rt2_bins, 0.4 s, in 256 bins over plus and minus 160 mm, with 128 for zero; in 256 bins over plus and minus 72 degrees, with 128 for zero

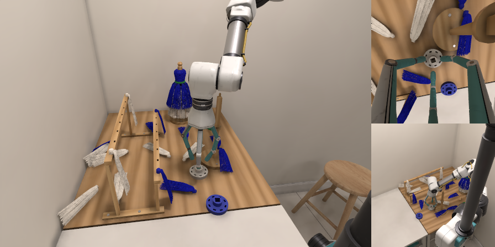R 499 -358 58, 0 0 -100, -50 87 0, 43, tips 0 -28 200, 24 14 199, -24 14 199. Base. Camera 765 137 518, -34 -80 -49, -92 39 1

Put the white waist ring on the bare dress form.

0 128 127 110 128 128 128 202 128 131 128 126 127 128 130 127 128 128 128 128
